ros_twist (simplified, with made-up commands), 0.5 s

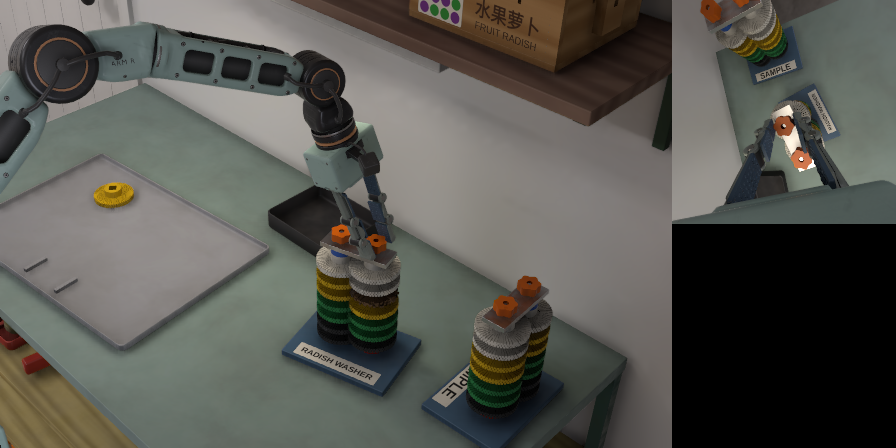R 689 -164 240, 19 -25 -95, -98 -5 -19, 34. Base. Camera -165 -939 1116, 57 57 -59, 71 -70 0

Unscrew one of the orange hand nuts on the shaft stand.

twist: {linear: {x: 0.002, y: -0.004, z: -0.001}, angular: {x: -0.14, y: 0.13, z: 1.36}}
gripper: {position: 0.031}
cmd_vel: {linear: {x: 0.000, y: 0.000}, angular: {z: 0.000}}
